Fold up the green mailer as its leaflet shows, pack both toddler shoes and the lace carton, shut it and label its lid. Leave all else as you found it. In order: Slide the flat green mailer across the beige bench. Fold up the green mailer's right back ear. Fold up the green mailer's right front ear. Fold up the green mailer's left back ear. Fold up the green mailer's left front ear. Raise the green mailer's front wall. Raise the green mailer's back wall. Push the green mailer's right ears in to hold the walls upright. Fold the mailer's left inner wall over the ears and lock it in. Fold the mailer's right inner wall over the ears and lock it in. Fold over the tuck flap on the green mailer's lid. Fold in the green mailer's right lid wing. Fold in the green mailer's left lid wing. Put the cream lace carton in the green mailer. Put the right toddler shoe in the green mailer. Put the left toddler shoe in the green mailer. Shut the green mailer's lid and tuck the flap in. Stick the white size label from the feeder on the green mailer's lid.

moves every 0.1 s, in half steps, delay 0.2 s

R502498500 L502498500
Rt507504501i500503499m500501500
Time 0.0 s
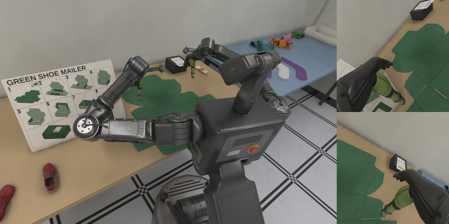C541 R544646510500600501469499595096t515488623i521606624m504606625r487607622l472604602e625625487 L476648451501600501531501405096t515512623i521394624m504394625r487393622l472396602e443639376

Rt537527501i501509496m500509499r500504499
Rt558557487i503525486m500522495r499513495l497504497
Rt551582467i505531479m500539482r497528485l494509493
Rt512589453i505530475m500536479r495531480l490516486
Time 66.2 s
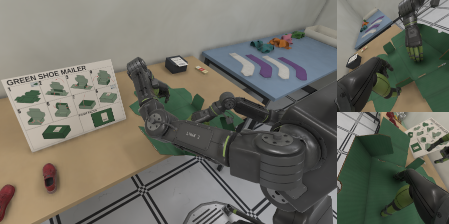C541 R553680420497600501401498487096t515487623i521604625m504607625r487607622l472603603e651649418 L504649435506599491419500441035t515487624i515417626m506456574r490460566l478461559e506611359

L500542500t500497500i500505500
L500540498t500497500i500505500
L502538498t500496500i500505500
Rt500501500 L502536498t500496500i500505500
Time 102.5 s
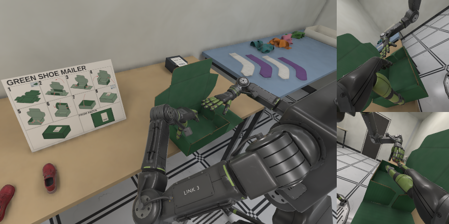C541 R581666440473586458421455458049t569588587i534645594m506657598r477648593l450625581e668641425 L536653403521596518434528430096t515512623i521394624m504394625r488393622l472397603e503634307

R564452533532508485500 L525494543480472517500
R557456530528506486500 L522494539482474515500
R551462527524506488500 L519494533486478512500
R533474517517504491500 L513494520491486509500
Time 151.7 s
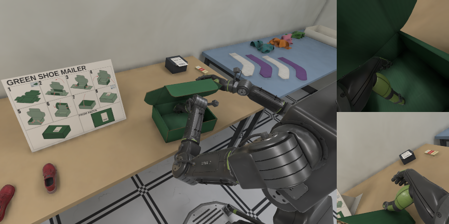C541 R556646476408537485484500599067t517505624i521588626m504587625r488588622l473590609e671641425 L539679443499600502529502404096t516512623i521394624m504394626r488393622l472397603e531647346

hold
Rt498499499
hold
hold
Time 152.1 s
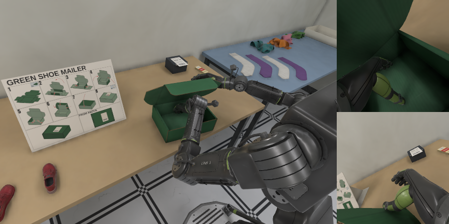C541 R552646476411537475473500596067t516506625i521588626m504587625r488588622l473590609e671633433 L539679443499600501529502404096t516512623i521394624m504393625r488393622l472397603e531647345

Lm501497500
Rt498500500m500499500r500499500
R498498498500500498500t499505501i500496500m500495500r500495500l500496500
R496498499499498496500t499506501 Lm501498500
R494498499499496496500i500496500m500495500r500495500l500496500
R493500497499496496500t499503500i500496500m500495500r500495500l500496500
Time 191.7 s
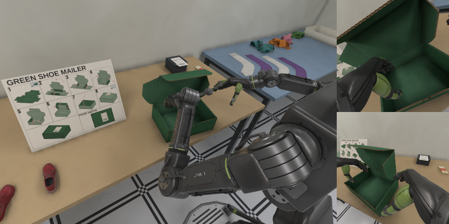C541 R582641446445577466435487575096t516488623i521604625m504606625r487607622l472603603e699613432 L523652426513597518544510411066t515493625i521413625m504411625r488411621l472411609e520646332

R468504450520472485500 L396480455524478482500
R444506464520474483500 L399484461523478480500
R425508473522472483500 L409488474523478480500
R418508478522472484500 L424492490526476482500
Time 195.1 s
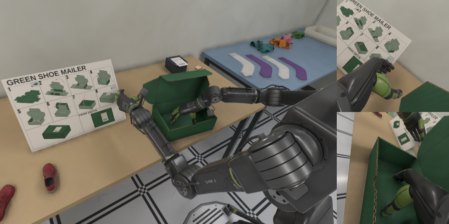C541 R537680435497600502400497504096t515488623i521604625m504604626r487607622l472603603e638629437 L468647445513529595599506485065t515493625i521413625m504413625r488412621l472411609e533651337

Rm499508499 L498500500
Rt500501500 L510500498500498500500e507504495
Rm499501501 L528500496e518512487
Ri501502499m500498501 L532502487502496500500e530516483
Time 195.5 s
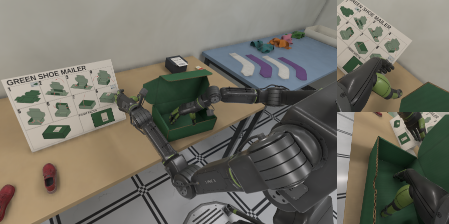C541 R537681435498600501400498504096t515487623i521604625m504614624r487607622l472603603e638629437 L468647445513529595599506485065t515493625i521413625m504413625r488412621l472411609e533651337

Rt501503500i501503499m500494502 L526502474502494500500e533518479
Rt501504501m500492502 L521500468502492500500e531518475
Rt501505501m500490503 L521502468500490498500e531516475
Rt501506502i500503499m500489503 L524500472500486498500t502504499e542516485
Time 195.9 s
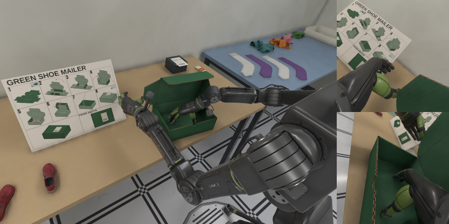C541 R537681435498600501400498504096t515486622i521604625m503616624r487607622l472603603e638628437 L473648441509529595599506488063t514491625i521413625m504413625r488412621l472411609e538654333

Rt501507502m500487503 L529498475502482498500t502505499e561516499
Rt501506501m501485503 L535498476502482498500t503507499e569514503
Ri500499500m501484503 L539498478502482498500t503508500e569508503
Rm501482503 L538498486500488498500t503508500e548506495
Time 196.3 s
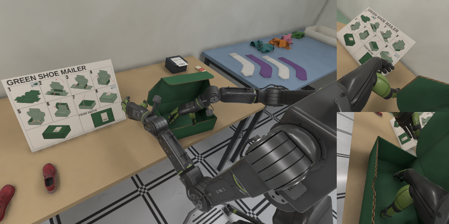C541 R536681435498600501400498504096t515486622i521608623m503615623r487607622l472603603e638628437 L478649435499528596600505499062t513490624i521413625m504413625r488412621l472411609e547658330

Rt500504501m501481504 L540498494498498498500t503507500e516506483
Rt500504501m501481503 L535498501498508500500t503505500e488504474
Rm501481503 L529498506498516500500e467502469
Rm501483503 L519498507500514500500e470500476
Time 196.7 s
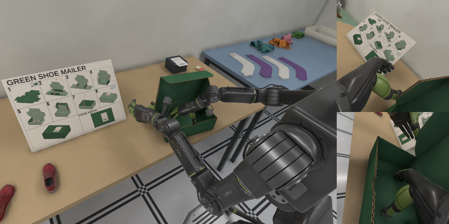C541 R536681435498600501400498504096t516489622i521606624m504611624r487607622l472603603e637628437 L486649432495529596600504504067t515495624i521413625m504413625r488412621l472411609e556660328

Ri500499501m500485504 Le486500490
Lt500502500
Lt500501500
hold
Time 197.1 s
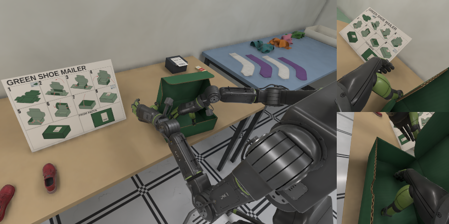C541 R536680435497600501400497504096t515490623i521606624m504605625r487607622l472603603e637628437 L489649433502529596600504497068t517496624i521413625m504413625r488412621l472411609e551660324

Lt500501499
Lt499501499
Rm500488503
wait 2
Rm500489502
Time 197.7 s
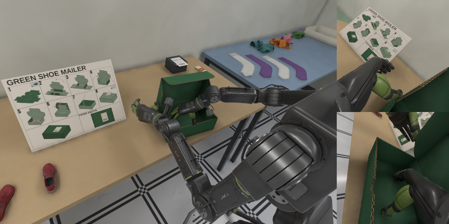C541 R536680435497600501400497504096t515491623i521605624m504605626r487607622l472603603e638628437 L489649433502529596600504497066t516494624i521413625m504413625r488412621l472411609e551660323

Lt499502500
hold
hold
Rm500490502
L502500500t500501501
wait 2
Rm500491502
Lt500501500
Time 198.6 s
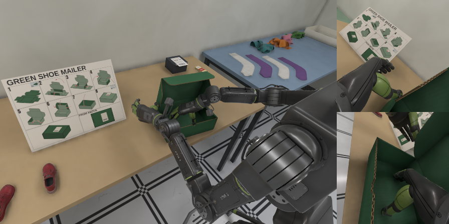C541 R536680435497600501400497504096t515491623i521605624m504605626r487607622l472603603e638628437 L489649433502529596600504497066t515494625i521413625m504413625r488412621l472411609e551660323

Lt500501499
hold
Lt500501499
Rm500491502
Rt501501501m500492502
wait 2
Rt501501500
Lt500503500
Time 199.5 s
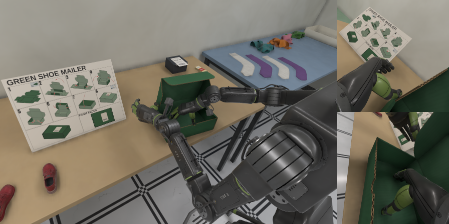C541 R536680435497600501400497504096t515491624i521605624m504605625r487607622l472603603e637628437 L489649433502529596600504497065t515493624i521413625m504413625r488412621l472411609e551660323

Rm500493502
hold
hold
hold
hold
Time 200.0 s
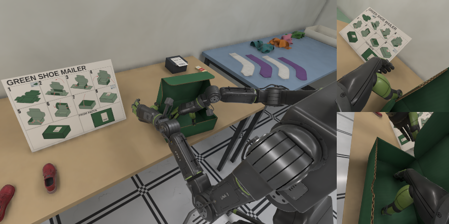C541 R536680435498600501400497504096t516492623i521605624m504606625r487607622l472603603e638628437 L489649433502529596600504497066t515494624i521413625m504413625r488412621l472411609e551660323

hold
hold
Rm500493502
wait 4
Rm500494502
hold
hold
Lt500501500
hold
hold
hold
L507494503500512502500e460496476
L513492506503524506500t501502500e420488454
L517490505503530506500e407478450
L519492507503534504500
L520490511501534504500t502505500
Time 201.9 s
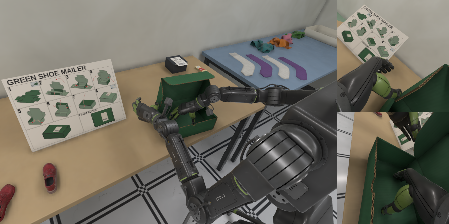C541 R536680435498600501400498504096t516492623i521605624m504606625r487607622l472603603e637628437 L490648434509529595599506489063t514491624i521413625m504413625r488412621l472411609e543659319

L519490515498534502500t502507500
L517490522496534501500t502508500
L516492524492534501500
Rm499495502 L516492524492534501500t502507500
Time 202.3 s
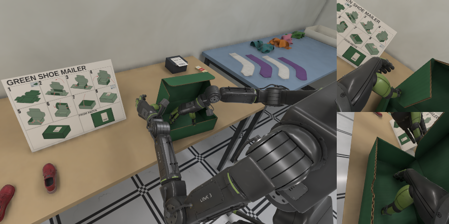C541 R536680435498600501400497504096t516492623i521605624m504606625r487607622l472603603e638628437 L495646436532529590593509464063t514491625i521413625m504413625r488412621l472411609e522650311

L516492522492534499500
L515494520494526499500
L510496515496518499500t503501499
L515498516496514499500t503499499
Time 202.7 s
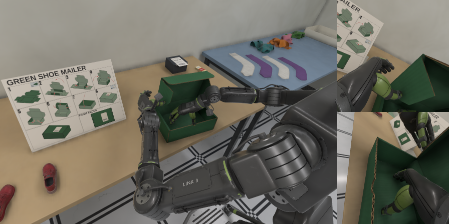C541 R536680435498600501400497504096t515492623i521605624m504606625r487607622l472603603e638628437 L499645440553533578581507442069t514497625i521413625m504413625r488412621l472411609e500631313

L519498517496514499500
L514498514496514499500t502498500
L500498512494512499500t502498501
L500498514494514499500t502497501
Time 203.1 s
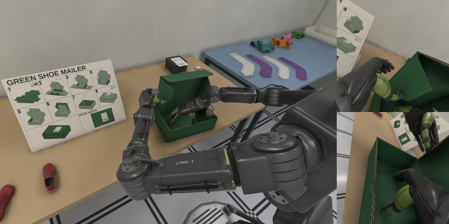C541 R536680434498600501400497504096t515492623i521605624m504606625r487607622l472603603e638628437 L502644443562535570574505432069t515497624i521413625m504413625r488412621l472411609e491614320

L506498515494516501500t501496501
hold
Rm500496503 Lt501496500
L504500499498500500500t500497500
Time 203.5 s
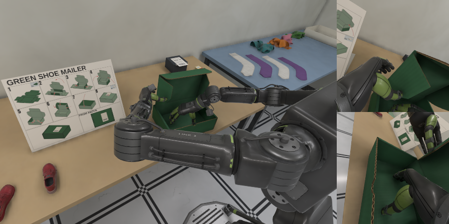C541 R536680434498600501400497504096t515492623i521605624m504606625r487607622l472603603e638628437 L502644446569536562566502425068t516496624i521413625m504413625r488412621l472411609e487594332

Lt500497500
Rt501500500m500496502
L500500502
Lt500498500
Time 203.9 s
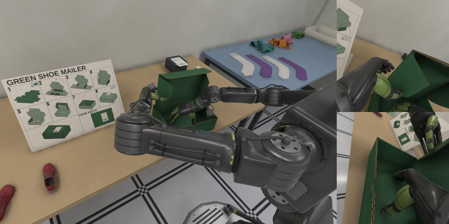C541 R536680434497600502400497504096t515492623i521605624m504606626r487607622l472603603e638628437 L502644446570537561565502424066t516494624i521413625m504413625r488412621l472411609e487593333

hold
Rm500496501
hold
hold
hold
Rm500497502 Lt499498500
hold
hold
hold
Rm499497502
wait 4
Rt501500499
hold
hold
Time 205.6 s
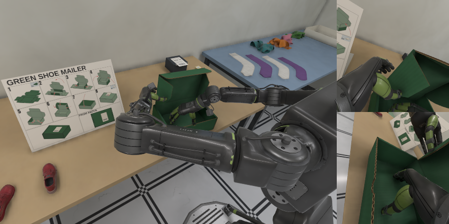C541 R536680435498600501400498504096t516492623i521605624m504606625r487607622l472603603e638628437 L502644446570537561565502424066t515494624i521413625m504413625r488412621l472411609e487593333

hold
Rt502501500
hold
hold
Lt500498501
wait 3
Lt501499500
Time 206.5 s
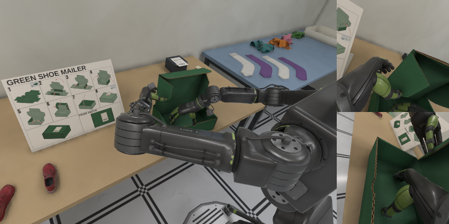C541 R537680435497600501400497504096t516491622i521605624m504607625r487607622l472603603e638628437 L502644446570537561565502424065t515493625i521413625m504413625r488412621l472411609e487593333

hold
hold
Lt500499499
Rt502500501
hold
hold
Rm500496502
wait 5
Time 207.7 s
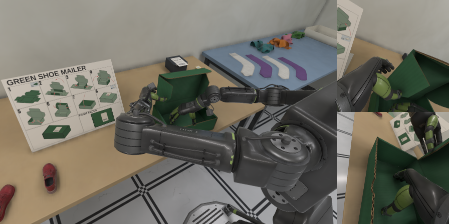C541 R536680435497600501400497504096t516491623i521605624m504606625r487607622l472603603e638628437 L502644446570537561565502424066t515494624i521413625m504413625r488412621l472411609e487593333

Lt501499501
hold
Rm499497502
hold
hold
hold
hold
hold
Lt500498500
Rt502500500
Lt500498499
hold
hold
Lt501499500
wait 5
Lt501498501
hold
Rt503500500 Lt501496501i500501500m500501500r500501500l500501501
Rm499498502 L502498502t500495500i500505500m500505500r500505500l500507500
L505498503500502498500t500496500l500506500
L507498505i500505500m500505500r500505500
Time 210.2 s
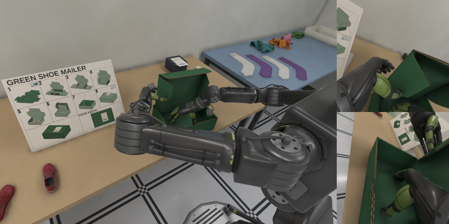C541 R536680435497600501400497504096t516491623i521605624m504606625r487607622l472603603e638628437 L502644446570537561565502424065t515493625i521413625m504413625r488412621l472410609e487593333

L507498507498502498500t500496500i500505500m500505500r500505500l500504500
L507500507498502498500i500505500m500505500r500505500l500506500
L507500507498502498500t501501500i500505500m500505500r500505500
Rt501501500 L507500507498502498500i500505500m500505500r500505500l500505500
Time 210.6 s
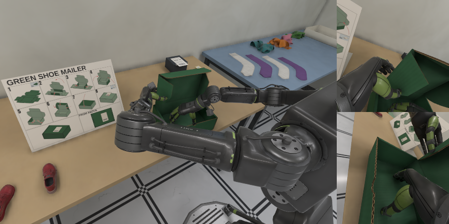C541 R536680435497600501400497504096t517491623i521605624m504606625r487607622l472603603e638628437 L503644447571537560564500423057t514491625i521419625m504419625r488418622l473417609e487592335

L507498507498502498500i500505500m500505500r500505500l500505500
L509498507500504498500i500505500m500505500r500505500l500505500
L509498507498504498500t501500500i500505500m500505500r500505500l500505500
L509498507498502498500i500505500m500505500r500505500l500505500
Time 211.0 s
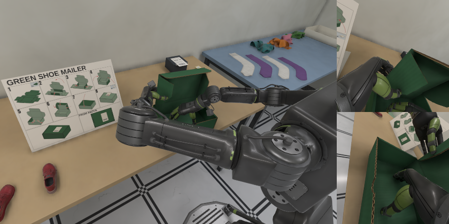C541 R537680435497600501400497504096t517491623i521605624m504607625r487607622l472603603e638628437 L504644448573537558563498422051t514492624i521425626m504425625r488424622l473425609e488590337

L509498507498502498500i500505500m500505500r500505500l500505500
L507500505497502496500i500506500m500505500r500505500l500505500
L507498505i500506500m500505500r500505500l500505500
L505500505500502498500i500506500m500505500r500505500l500505500
